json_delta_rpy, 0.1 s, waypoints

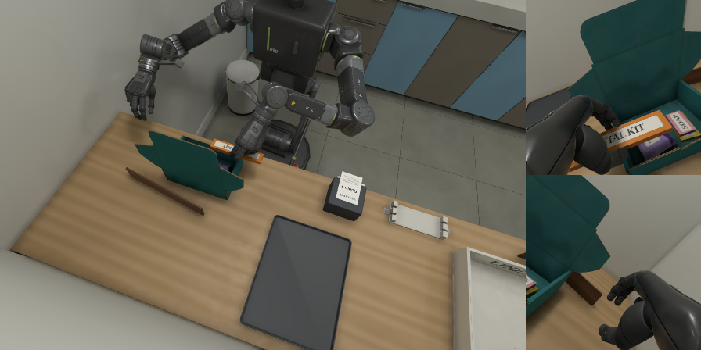R 584 -320 1015, 42 7 -91, 89 15 43, 38, tips 15 20 124, 24 73 125, 6 74 125, -10 40 66, -22 39 60. L 578 28 1003, 11 -33 -94, -99 -11 -8, 31, tips 14 -23 124, 24 -69 125, 7 -69 125, -10 -43 56, -22 -41 51. Base. Camera 1041 267 1772, -47 -14 -87, -39 92 7

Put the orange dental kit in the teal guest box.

{"right": {"position": {"x": -0.5, "y": 0.4, "z": 0.2}, "rotation": {"roll": 0.6, "pitch": -0.1, "yaw": 0.1}, "thumb": {"thumb_x": 0.2, "thumb_y": -0.3, "thumb_z": -0.4}, "index": {"index_x": 0.2, "index_y": 0.7, "index_z": 0.2}, "middle": {"middle_x": 0.0, "middle_y": 0.3, "middle_z": 0.2}, "ring": {"ring_x": 0.0, "ring_y": 0.0, "ring_z": 0.4}, "little": {"little_x": 0.2, "little_y": 0.0, "little_z": 0.1}}, "left": {"position": {"x": 38.8, "y": -80.3, "z": -14.9}, "rotation": {"roll": -0.5, "pitch": -2.0, "yaw": 0.7}, "grip": 0.17, "thumb": {"thumb_x": 1.9, "thumb_y": -17.2, "thumb_z": -4.0}, "index": {"index_x": -1.1, "index_y": 8.3, "index_z": -2.0}, "middle": {"middle_x": -0.4, "middle_y": 7.9, "middle_z": -2.6}, "ring": {"ring_x": 0.4, "ring_y": 1.3, "ring_z": 0.7}, "little": {"little_x": 0.8, "little_y": 0.8, "little_z": -0.1}}, "base": {"forward": -0.2, "left": -0.6, "turn_left": 0.0}}
